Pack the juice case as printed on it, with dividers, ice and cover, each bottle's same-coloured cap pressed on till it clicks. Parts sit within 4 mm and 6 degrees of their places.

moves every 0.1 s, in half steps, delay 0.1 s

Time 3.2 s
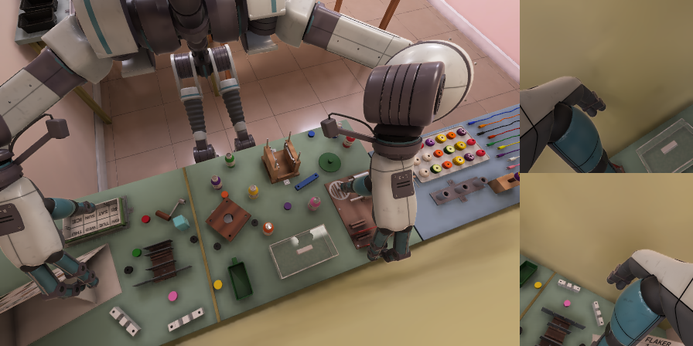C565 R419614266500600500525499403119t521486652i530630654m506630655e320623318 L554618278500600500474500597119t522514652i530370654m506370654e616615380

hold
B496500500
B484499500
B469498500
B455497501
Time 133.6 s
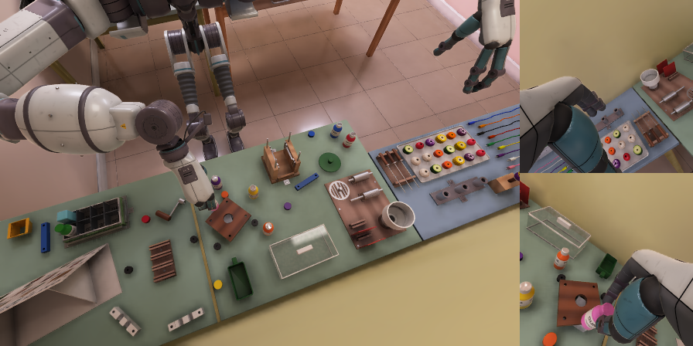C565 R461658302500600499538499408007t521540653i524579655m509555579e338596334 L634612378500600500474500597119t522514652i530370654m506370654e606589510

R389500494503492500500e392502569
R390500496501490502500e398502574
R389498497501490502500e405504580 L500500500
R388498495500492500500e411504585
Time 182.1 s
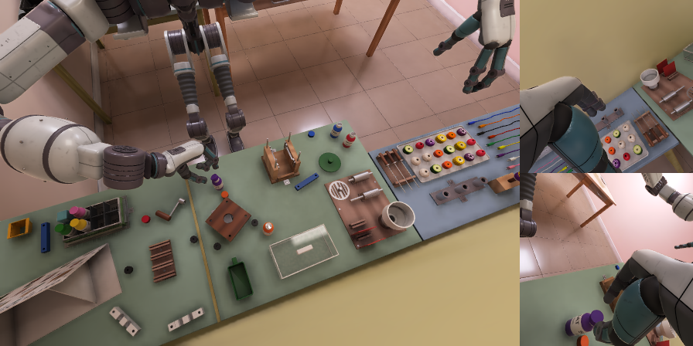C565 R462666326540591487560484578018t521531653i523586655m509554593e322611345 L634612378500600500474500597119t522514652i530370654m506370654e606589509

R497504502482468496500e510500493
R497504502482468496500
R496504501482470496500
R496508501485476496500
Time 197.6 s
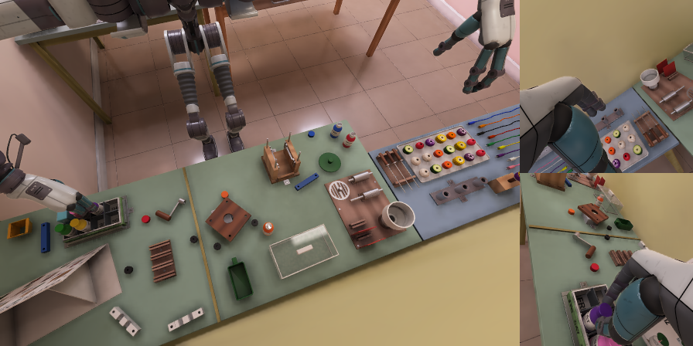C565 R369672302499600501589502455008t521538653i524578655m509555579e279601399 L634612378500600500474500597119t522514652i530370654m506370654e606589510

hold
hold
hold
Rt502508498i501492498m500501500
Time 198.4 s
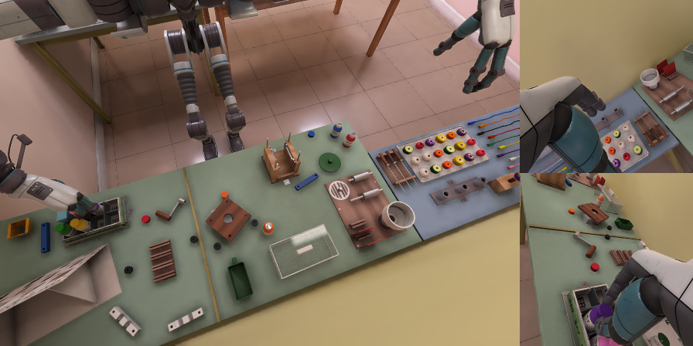C565 R370672302499600501589502455010t522537653i523580655m509555579e279601399 L634612378500600500474500597119t522514652i530370654m506370654e606589510

Ri500501500
Rt500497500i500503500
hold
hold
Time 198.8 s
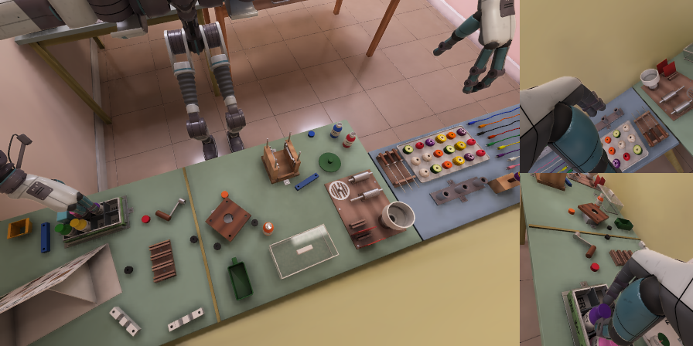C565 R370672302499600501589502455013t522535653i523582655m509555579e279601399 L634612378500600500474500597119t522514652i530370654m506370654e606589510

Rm500500503
R500496500t500499500i499500500m500500507
R506472501m500500507
R517448503500498500500t500499500i499501500m500500508
R549444506500494500500t500498500i500502500m500500506
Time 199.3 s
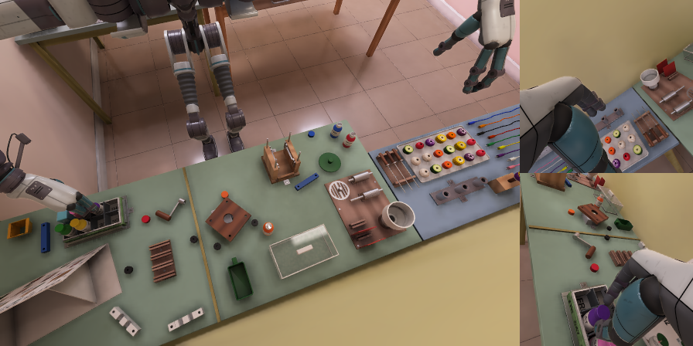C565 R370670302499600501589502455015t521533653i523583655m509554585e279601399 L634612378500600500474500597119t522514652i530370654m506370654e606589510

R584454510500488500500m500500506
R604472513500486500500m500500503
R612484515502484499500t500499500m500500502e532490429
R612494515502484499500
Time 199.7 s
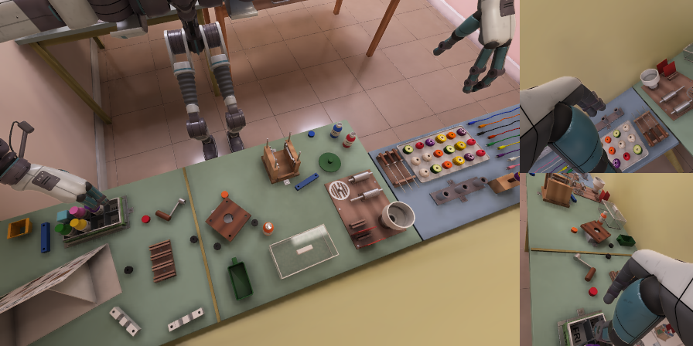C565 R385660304499600500592501462018t521531653i523585655m509554592e282600391 L634612378500600500474500597119t522514652i530370654m506370654e606589510

R612496515499484498500
R612502517499484498500
R612500517499484498500
R612500517500486500500e561494421
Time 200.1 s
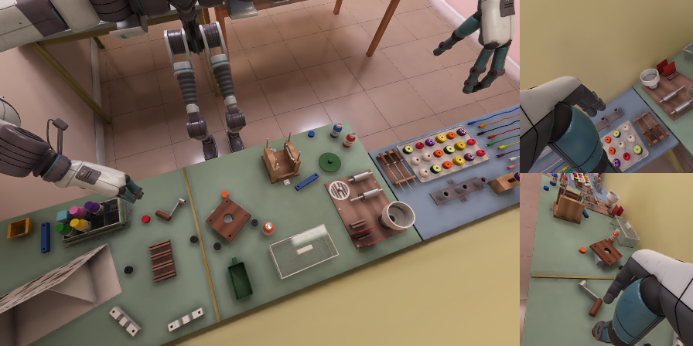C565 R410659307499600500596501473018t521531653i523585655m509554592e292599375 L634612378500600500474500597119t522514652i530370654m506370654e606589510

R611500516500486500500e565492423
R612500515499484498500e570492424
R613502516500484497500e574496426
R611506516499484498500e577500429
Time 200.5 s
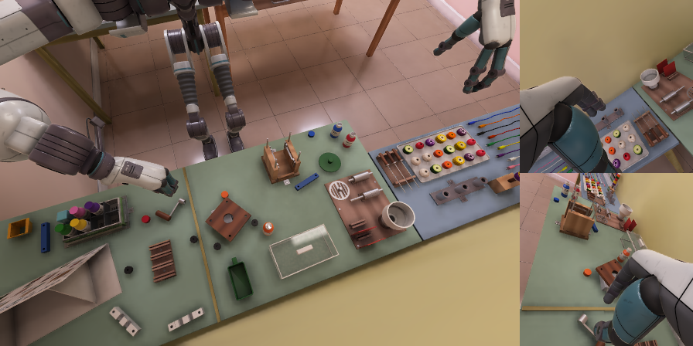C565 R434659311499600500599501484018t521531653i523585655m509554592e306598358 L634612378500600500474500597119t522514652i530370654m506370654e606588510

R609510514499486498500e582504433
R605526515499486498500e586510437
R599544514499486498500e583518444
R581570513499488498500e570532456
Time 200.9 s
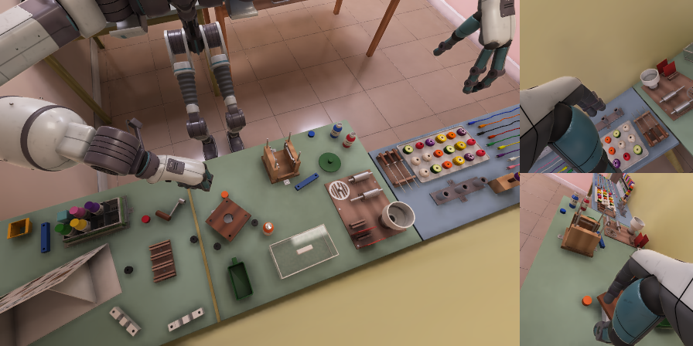C565 R458662314499600500600501495018t521531653i523585655m509554592e324599343 L634612378500600500474500597119t522514652i530370654m506370654e606588510

R560586511499492498500e556538469
R534584505500496497500e533540484
R514570502e515534494
R502542499499500498500
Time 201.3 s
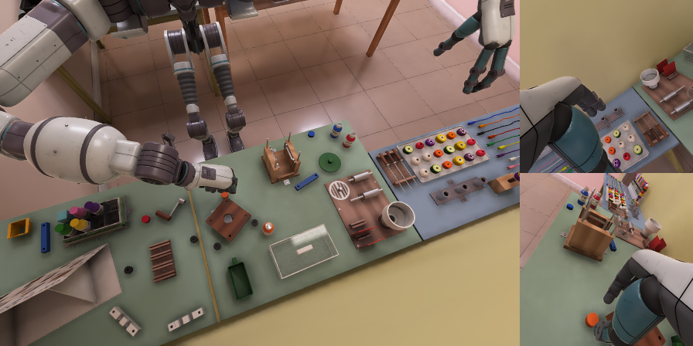C565 R472678316499600500600501502018t521531653i523585655m509554592e337606335 L634612378500600500474500597119t522514652i530370654m506370654e606589510

hold
hold
R498500501
R498504501
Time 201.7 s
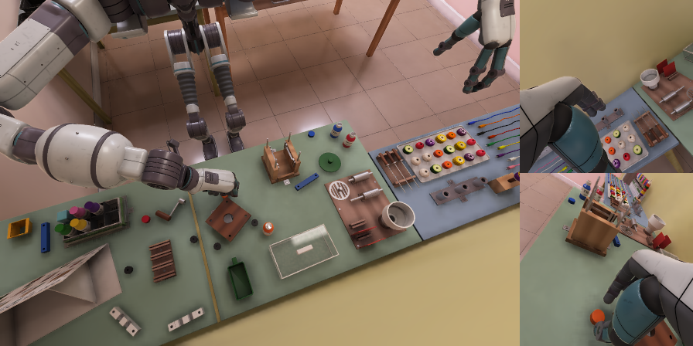C565 R472683316500600499600500502018t521531653i523585655m509554592e337608335 L634612378500600500474500597119t522514652i530370654m506370654e606589510

R500522500
R500536500
R500530500
R500512500t500502500i500497500
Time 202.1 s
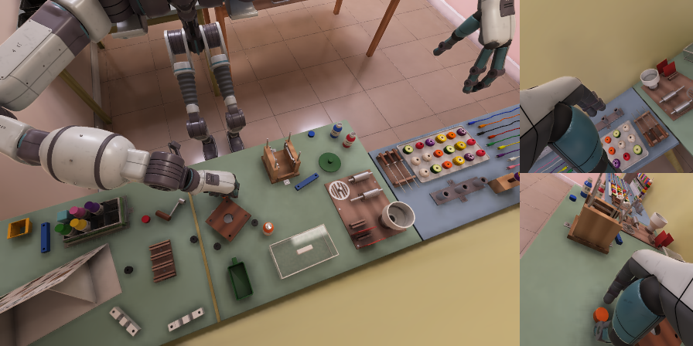C565 R472687316500600500600500502018t521531653i523585655m509554592e338610335 L634612378500600500474500597119t522514652i530370654m506370654e606589510

Rt500505500i500495500
R497508500i500494500
Rt500505500i501493500
Rt500504500i501493500
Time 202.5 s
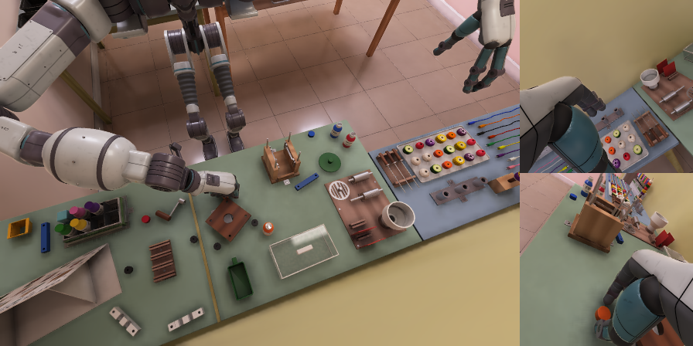C565 R472688316501600499600499502013t521535653i523583655m509554592e338611335 L634612378500600500474500597119t522514652i530370654m506370654e606589510

R497510500500500503500t500504500i501492499
Rt500504500i501491499
Rt500501500i501494499
R496506498t500504499i501491498m500500498
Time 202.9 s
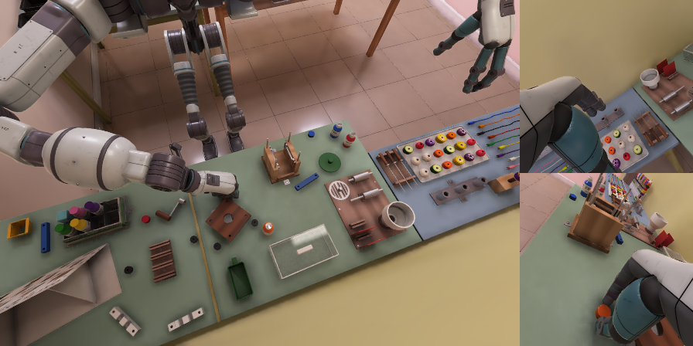C565 R472688316501600499600499502008t521538654i523580656m509554593e338611335 L634612378500600500474500597119t522514652i530370654m506370654e606589510

R496482498t501507498i502489497m500499496
R499452498e499470498
R505416496t501509498m500500496e500456497
R511400492i501491498m500500496e508452494
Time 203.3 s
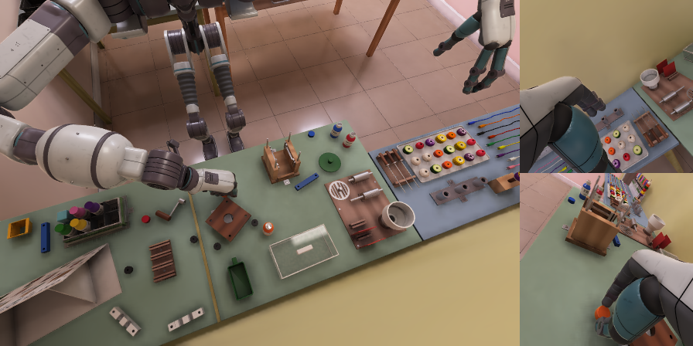C565 R472681315500600499600500502007t521537653i524577655m509553589e337609335 L634612377500600500474500597119t522514652i530370654m506370654e606589510

R525408479m500500496e519458489
R540428466m500500496e540470480
R559460449e566486472
R576488437m500500496e582498467
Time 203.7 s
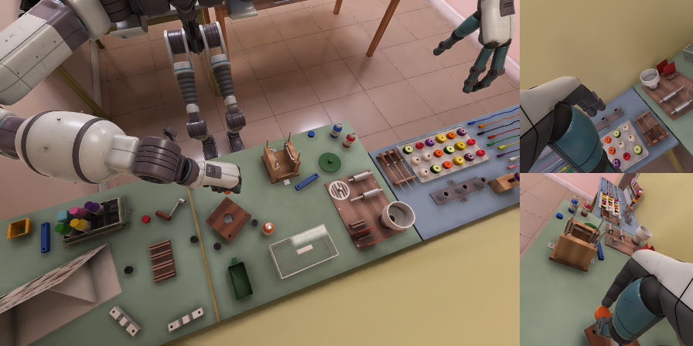C565 R478663310500600499600500502007t521537654i523577656m509554584e342600333 L634612378500600500474500597119t522514652i530370654m506370654e606589510

R584502431e592506467
R582506430e593510471
R582508430i501492498m500501498e594512476
R579514432e595516480
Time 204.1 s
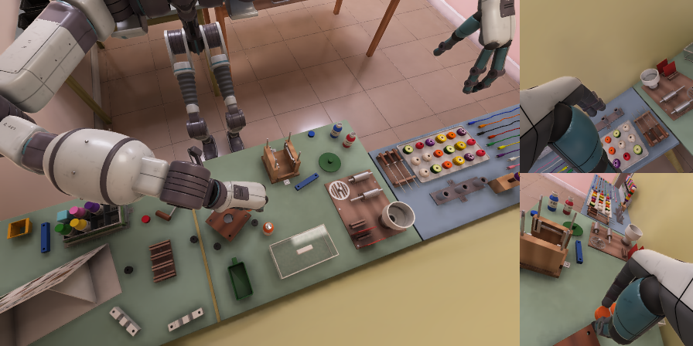C565 R496663296499600500600501502007t521537654i523577656m509554581e360601326 L634612378500600500474500597119t522514652i530370654m506370654e606589510

R564522446e579518487
R546528461m500501499e552518494
R522522479
hold
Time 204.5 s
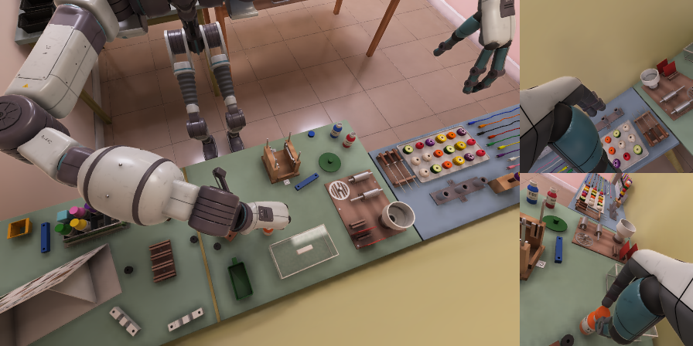C565 R508668285499600500600501502008t521537654i523577656m509555579e377604323 L634612378500600500474500597119t522514652i530370654m506370654e606589510

hold
hold
R502504499
R502508499
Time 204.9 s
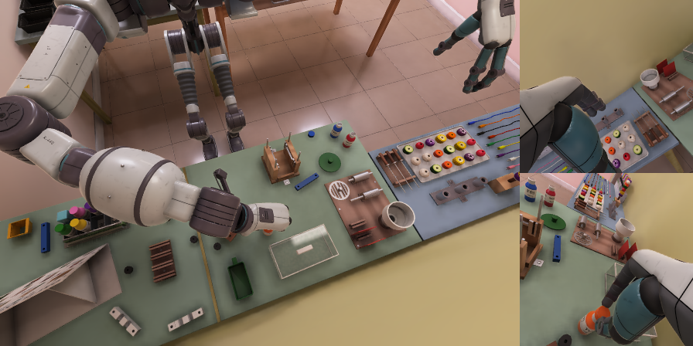C565 R508668285500600499600500502008t521537654i523577656m509556579e378605323 L634612378500600500474500597119t522514652i530370654m506370654e606589510

R502510499
R500510500
R500508500
R500510500
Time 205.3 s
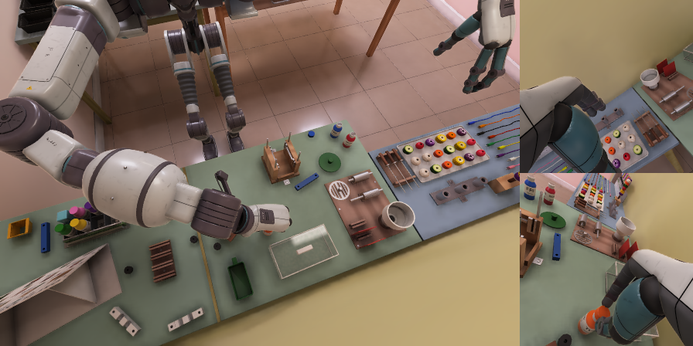C565 R508670285500600499600500502008t521537654i523577656m509556579e379606323 L634612378500600500474500597119t522514652i530370654m506370654e606589510

hold
hold
hold
hold
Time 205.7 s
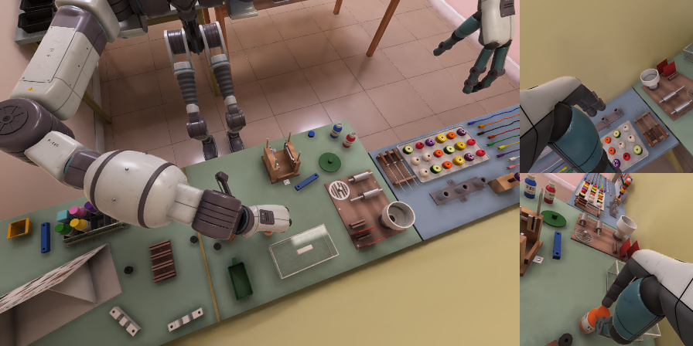C565 R508671285500600499600500502008t521537654i523577656m509556579e379607323 L634612378500600500474500597119t522514652i530370654m506370654e606589510

R500504500t502511497i501491497
R500508500t502510498i501492498
Rt500503499i500497499
Rt500499500i500500501
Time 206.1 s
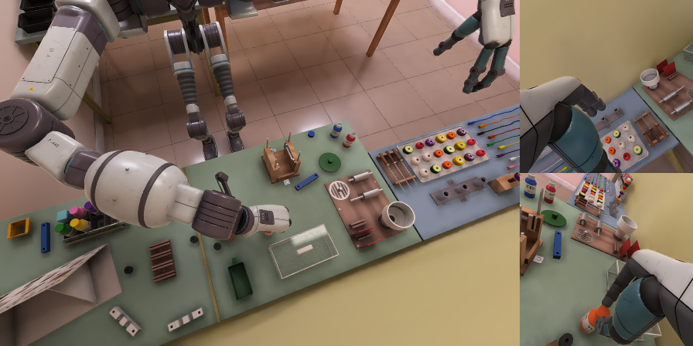C565 R508671285500600499600500502008t522538654i523577656m509556579e379607323 L634612378500600500474500597119t522514652i530370654m506370654e606589510

Ri500501500
Rt500499500
R500502500t500499500i500500499
R500498500t500497500i500503499
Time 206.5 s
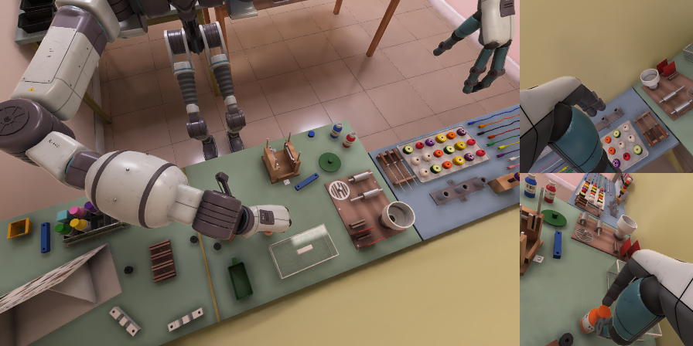C565 R508671285500600499600500502011t521536654i523579656m509556579e379607323 L634612378500600500474500597119t522514652i530370654m506370654e606589510

R500488500t500493500i499507499m500499503
R500480500t500503500i500499500m499499514
R500484500t500507500i500499500
R500494500t500507500i500499500
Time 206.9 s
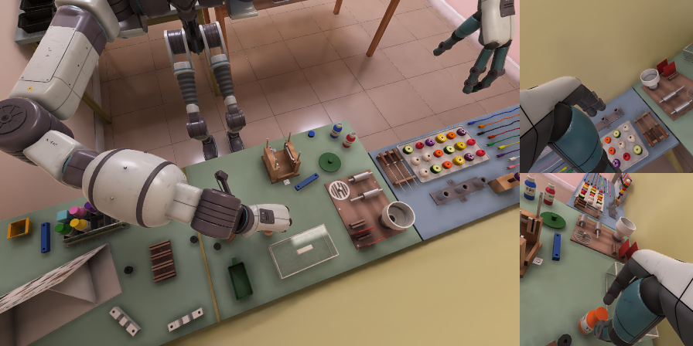C565 R508669285500600499600500502014t521534654i523582655m509554587e379606323 L634612378500600500474500597119t522514652i530370654m506370654e606589510

Rt500502499i500498499
Rt501505499i501493499m500500499
Rt500502500i500498500m500500501
R500502500t500502500i500497500m500500501
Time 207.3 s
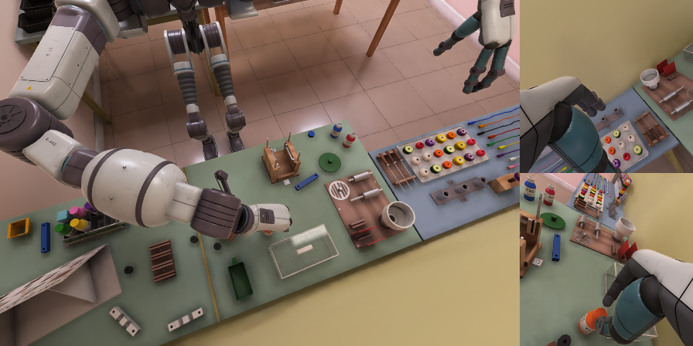C565 R508668285500600499600500502005t522540653i524577654m508554592e379606323 L634612378500600500474500597119t522514652i530370654m506370654e606589510

R500504500t500501500i500499500m500500501
R500506500t500506498i501493498m500500497
R500510500t499500500i500499500m501500500
R500516500t500501500i500499500m501500500
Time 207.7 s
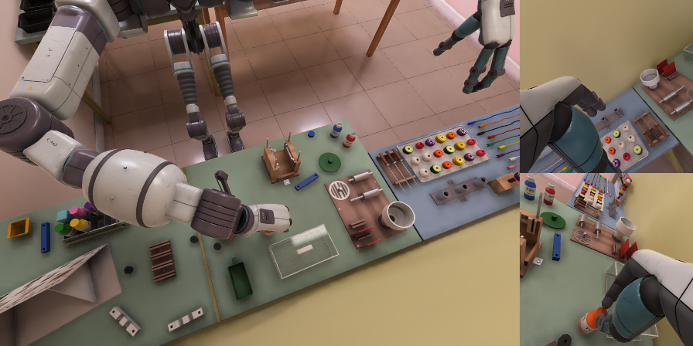C565 R508669285500600499600500502000t522544652i524574654m508554591e379606323 L634612378500600500474500597119t522514652i530370654m506370654e606589510

R500524500t500505499i500497499m500500498e504504499
R500532500t501510497i501492497m500499496
R500532500501500502500i501492498
R500532500m500500496
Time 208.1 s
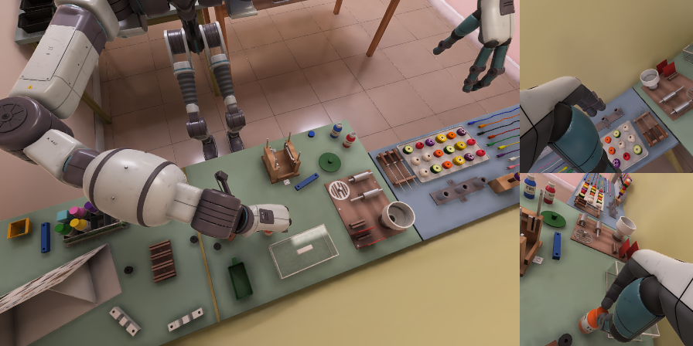C565 R508670285500600499600500502000t521544652i524573653m509554589e379606323 L634612378500600500474500597119t522514652i530370654m506370654e606588510

Rm500500496
Rm500500496
R500530500m500500496
R500516500
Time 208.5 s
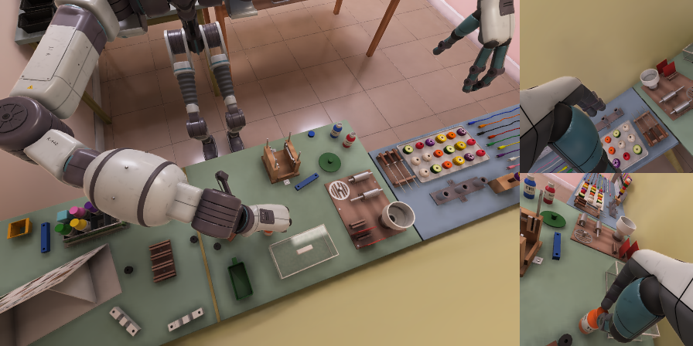C565 R508670285500600499600500502000t521544652i524572654m509554585e379606323 L634612378500600500474500597119t522514652i530370654m506370654e606589510

R500500500t501508498i501494498m500500497
R500496500t501500500i500499499m500500501
R498494501t500491501i498509501m500501505
R498490501t500484502i498515502m500500506
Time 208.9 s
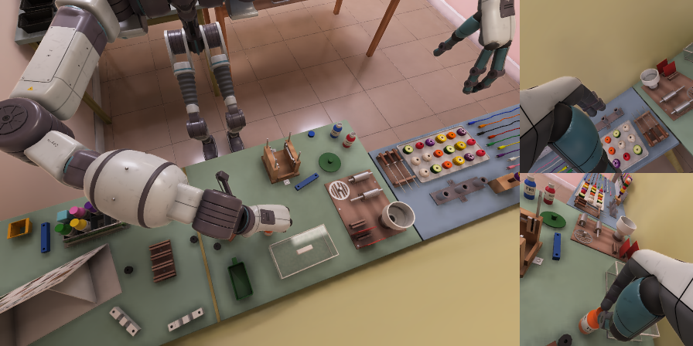C565 R509670285499600500600501502000t522547651i525570653m509554583e379606323 L634612378500600500474500597119t522514652i530370654m506370654e606589510

R498490501t500485502i498514502
R500494500m500500503
R500496500m500500503
hold
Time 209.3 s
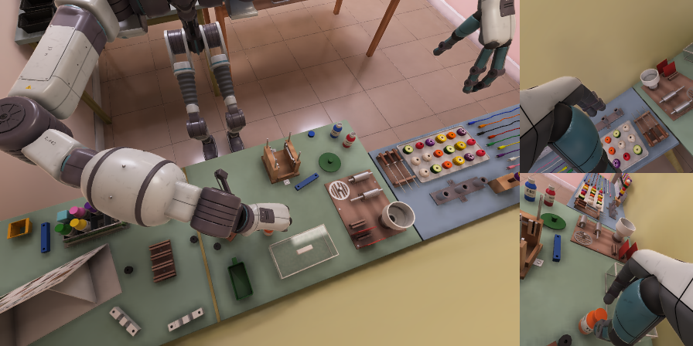C565 R508668285499600500600501502017t522532653i523585655m509554589e379606323 L634612378500600500474500597119t522514652i530370654m506370654e606589510

R500498500499500498500m499500503
Rm499500503
hold
R499504498
